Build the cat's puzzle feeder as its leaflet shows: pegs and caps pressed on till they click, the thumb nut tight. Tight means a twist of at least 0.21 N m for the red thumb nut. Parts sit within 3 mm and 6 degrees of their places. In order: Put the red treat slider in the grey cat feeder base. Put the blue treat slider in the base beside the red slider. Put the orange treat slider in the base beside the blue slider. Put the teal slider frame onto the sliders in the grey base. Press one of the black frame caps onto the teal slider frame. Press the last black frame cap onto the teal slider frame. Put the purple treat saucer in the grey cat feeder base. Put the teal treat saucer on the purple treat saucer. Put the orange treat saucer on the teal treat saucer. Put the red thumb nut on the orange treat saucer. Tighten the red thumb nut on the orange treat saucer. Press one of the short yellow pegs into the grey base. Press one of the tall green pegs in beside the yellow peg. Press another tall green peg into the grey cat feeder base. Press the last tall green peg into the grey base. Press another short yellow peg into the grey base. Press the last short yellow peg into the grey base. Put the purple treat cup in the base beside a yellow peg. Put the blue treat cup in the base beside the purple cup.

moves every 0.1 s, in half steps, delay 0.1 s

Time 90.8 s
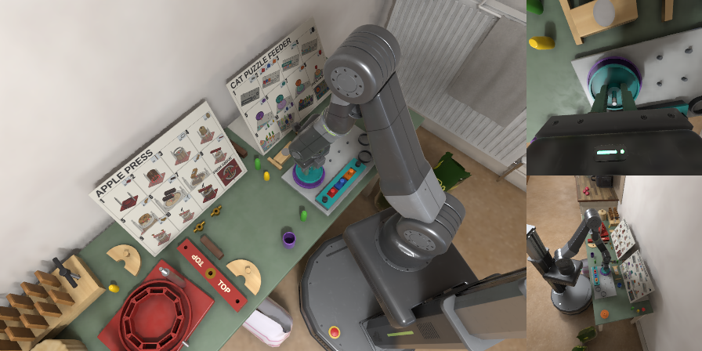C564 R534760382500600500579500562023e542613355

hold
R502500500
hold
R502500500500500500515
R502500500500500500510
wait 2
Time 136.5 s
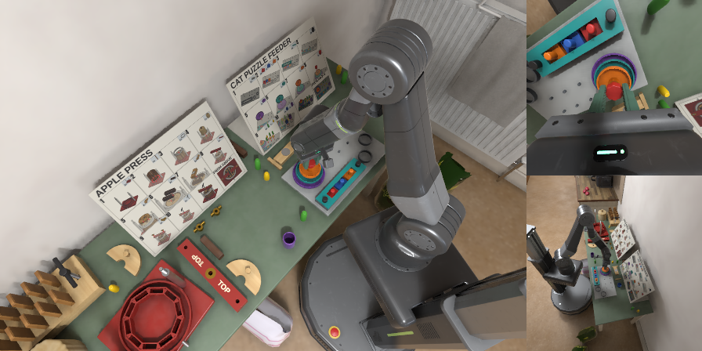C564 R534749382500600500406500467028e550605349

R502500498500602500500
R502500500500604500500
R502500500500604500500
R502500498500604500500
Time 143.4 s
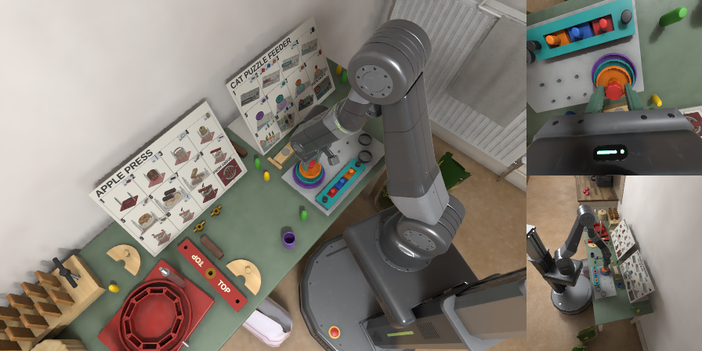C564 R534749382500600500421500439037e550606349

R502500500
hold
hold
hold
R502500500500506502500
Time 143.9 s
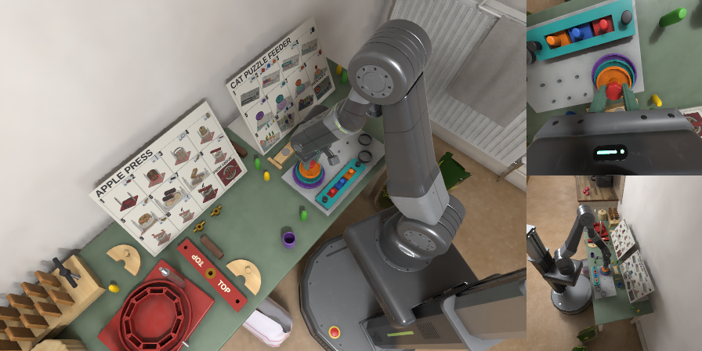C564 R534749382500600500421500439028e550606349

R502500500500532502500
R502500500500562500500
R502500500500586500500
R502500500500600502500
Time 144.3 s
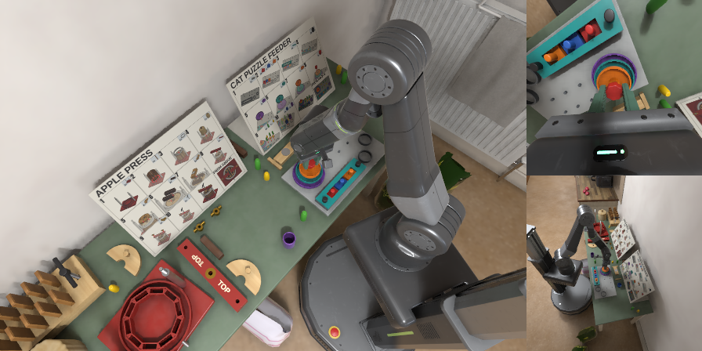C564 R534749382500600500405500469028e550605349

R502500500500604502500
R502500500500606500500
R502500500500606500500
R502500500500606502500
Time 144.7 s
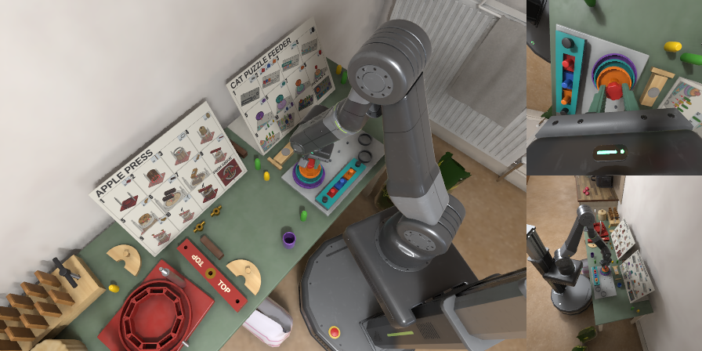C564 R534749382500600500411500546028e550606349

R502500500500606502500
R502500500500606500500
R502500500500606500500
R502500500500606500500
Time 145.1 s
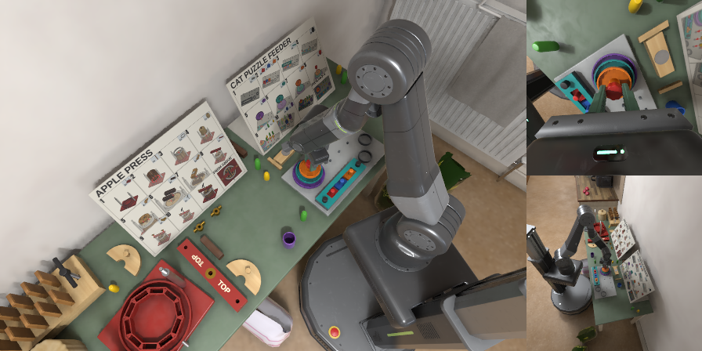C564 R534749382500600500473500596028e550606349

R502500500500606500500
R502500498500606500500
R504500498500606500500
R504500498500606500500
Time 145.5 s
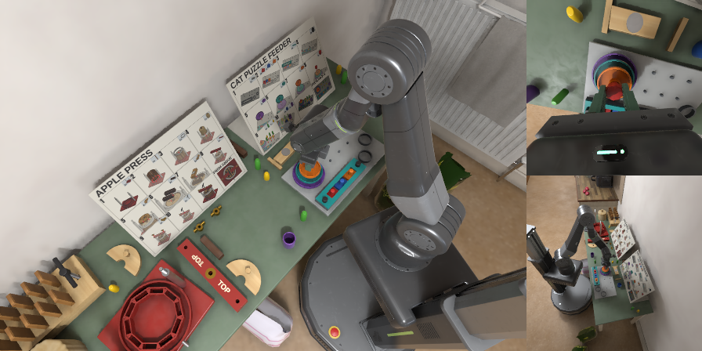C564 R534749382500600500551500586028e550606349

R502500498500606500500
R502500498500606500500
R502500498500606500500
R502500498500606500500
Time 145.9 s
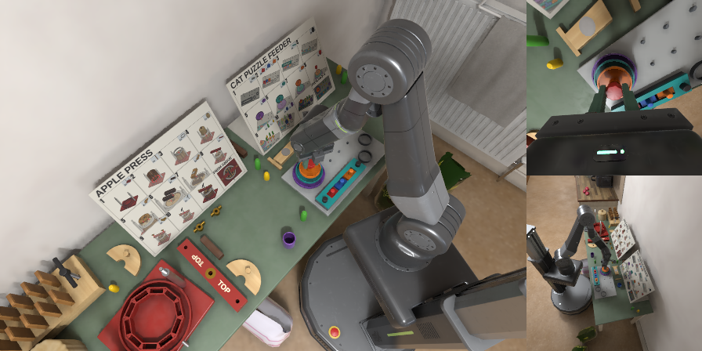C564 R534749382500600500597500522028e550606349

R502500498500594500500
R502500498500580500500
R502500498500564500500
R502500500500550500500
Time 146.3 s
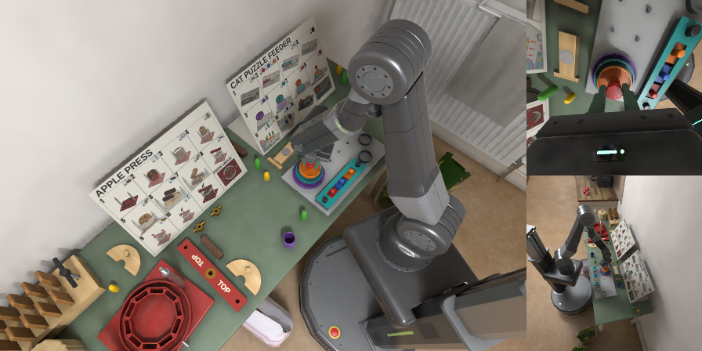C564 R534749382500600500591500459029e550606349

R502500500500530500500
hold
hold
R502500500500502500515
R502500500500502500511
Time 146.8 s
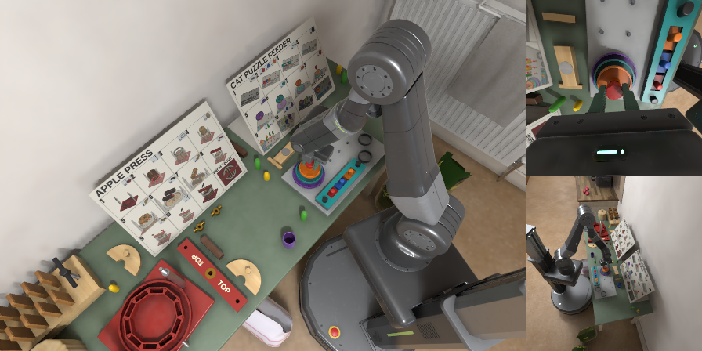C564 R534749382500600500583500444028e550606349

hold
hold
hold
hold
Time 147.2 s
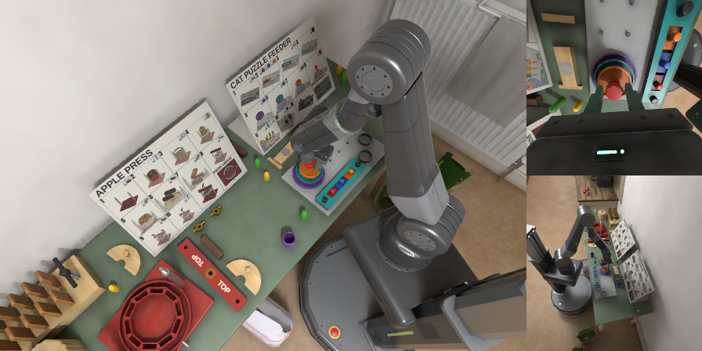C564 R534750382500600500582500443039e550606349

R502496500
R502480498
R500462498
R489438491500498500500
R474424483502496500493
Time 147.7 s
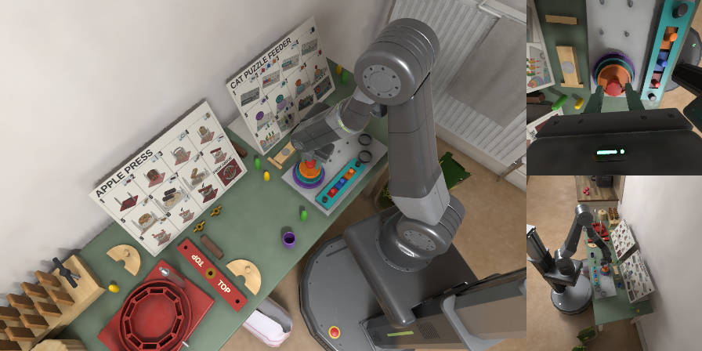C564 R534745382500600500582500443039e553603346

R452428468502490500500
R432442456504484498500
R419462450506478497500
R415476448506474497500
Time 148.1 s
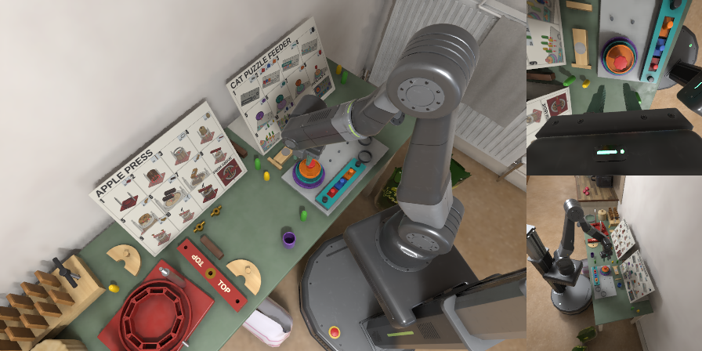C564 R524730375501600502586500450032e560597334

R417486450506472497500
R417492450506470497500
R417494450506470499500
R417494450506470499500
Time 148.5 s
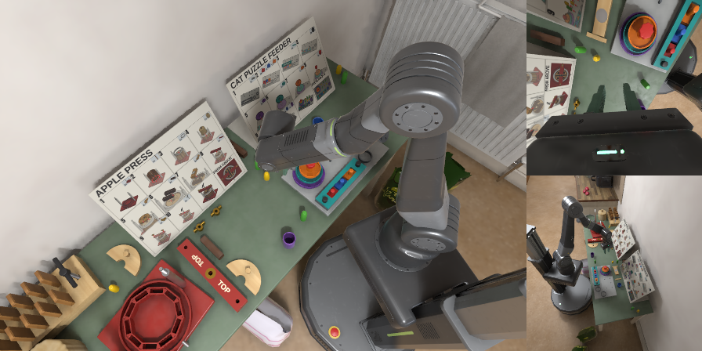C564 R505727364503600508595500469032e554598327

R417496450506470499500
R417496450506470499500
R417496450506472501500
R419494450508472501500
